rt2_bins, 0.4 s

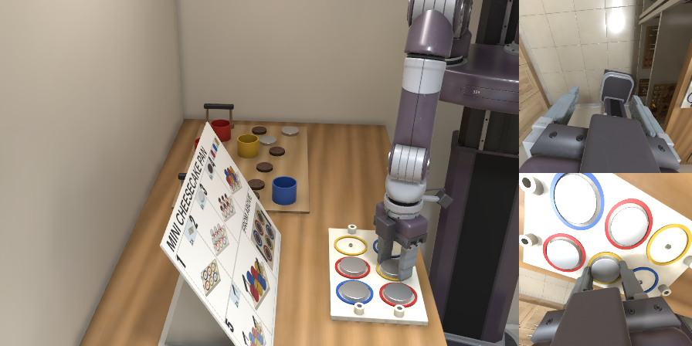R 460 -199 887, 0 0 -100, -67 -74 0, 50. L 442 213 1093, 0 0 -100, 0 -100 0, 94. Base. Camera 1437 -150 1594, -84 -28 -47, -32 95 0

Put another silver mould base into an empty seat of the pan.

0 127 128 128 128 128 128 89 128 128 128 128 128 128 0 128 128 128
